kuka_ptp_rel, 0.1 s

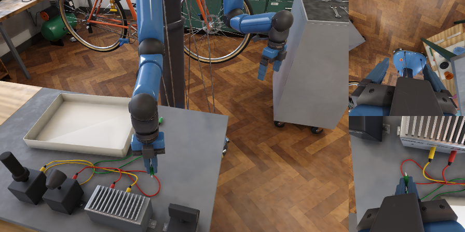R joints 38 22 76 1 -87 -4, 502 -541 935, 16 -11 -98, -56 -83 0, 11. L joints -15 6 108 0 -113 15, 446 114 982, 0 0 -100, 0 -100 0, 94. Torso joints 806. Base. Camera 914 -737 1573, -59 43 -68, 61 79 -4

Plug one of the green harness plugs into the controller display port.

R: PTP_REL {A1 -0.46, A2 1.12, A3 -2.09, A4 -1.97, A5 2.59, A6 5.86}
R: GRIP(0.0)
